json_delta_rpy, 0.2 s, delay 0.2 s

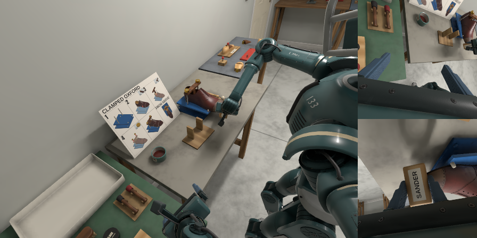R 471 -189 934, 35 -58 -74, 91 39 14, 43. L 331 412 1078, 56 -48 -68, -29 -88 38, 110. Base. Camera 151 592 1634, 48 -57 -66, -81 -58 -9

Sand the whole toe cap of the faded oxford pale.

{"right": {"position": {"x": 0.6, "y": 0.7, "z": -0.4}, "rotation": {"roll": -0.2, "pitch": 0.1, "yaw": 0.1}, "grip": 0.30}}
